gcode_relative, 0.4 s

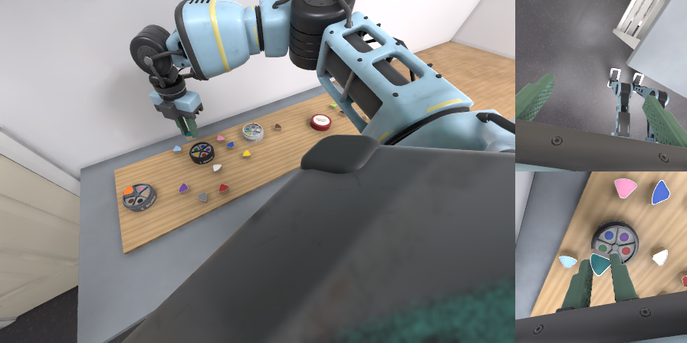R 600 -194 905, 1 0 -100, -90 -44 0, 23. L 360 318 998, -1 0 -100, 0 -100 0, 110. Base. Head -46 54. Camera 181 -52 1251, 41 -42 -81, -72 -70 0

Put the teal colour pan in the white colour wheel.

T1 G91 G1 X-32.6 Y-110.2 Z-2.0 A-0.2 B0.3 C-3.5 S20.0
